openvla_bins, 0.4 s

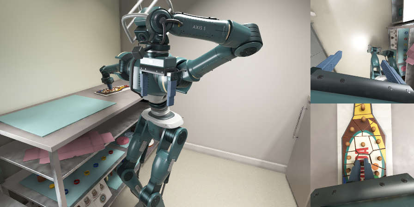R -442 -151 1752, 13 75 65, 92 15 -35, 11. L 3 -21 543, -3 95 32, -65 -26 71, 110. Base. Camera 1335, 3 -95 -32

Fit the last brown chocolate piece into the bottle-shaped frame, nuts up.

128 130 128 128 128 128 51 128 128 128 128 128 128 255 128 128 128
